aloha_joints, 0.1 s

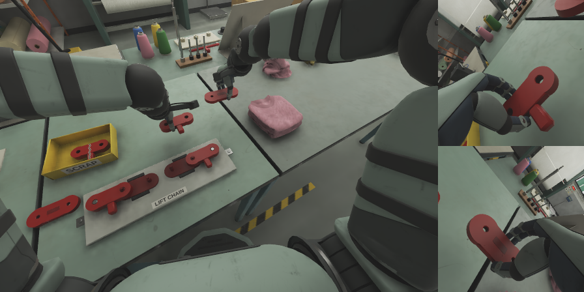R joints 155 1 16 96 5 -24 -9, 570 -99 126, -1 -1 -100, 96 28 -1, 43, tips 14 13 104, 20 68 105, 5 68 106, -8 36 47. L joints 142 14 55 111 64 -4 17, 505 93 76, 2 -4 -100, -96 -28 -1, 37, tips 13 -12 105, 20 -62 105, 5 -62 105, -8 -36 47. Torso joints 535. Base. Camera 126 -11 457, 57 -9 -82, -15 -99 0
[2.483, 0.249, 0.964, 1.941, 1.113, -0.065, 0.302, 0.46, 0.013, -0.012, 0.105, 0.020, -0.062, 0.105, 0.005, -0.062, 0.105, -0.008, -0.036, 0.047, 2.712, 0.017, 0.275, 1.673, 0.093, -0.414, -0.150, 0.53, 0.014, 0.013, 0.104, 0.020, 0.068, 0.105, 0.005, 0.068, 0.106, -0.008, 0.036, 0.047, 0.535, 0.000, 0.000, 0.000]

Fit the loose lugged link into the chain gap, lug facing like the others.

[2.488, 0.253, 0.966, 1.947, 1.114, -0.065, 0.305, 0.27, 0.016, -0.045, 0.095, 0.018, -0.046, 0.101, 0.004, -0.047, 0.100, -0.008, -0.036, 0.047, 2.719, 0.017, 0.276, 1.679, 0.094, -0.413, -0.148, 0.35, 0.017, 0.045, 0.094, 0.019, 0.052, 0.102, 0.004, 0.052, 0.101, -0.008, 0.035, 0.047, 0.535, -0.004, 0.001, 0.002]
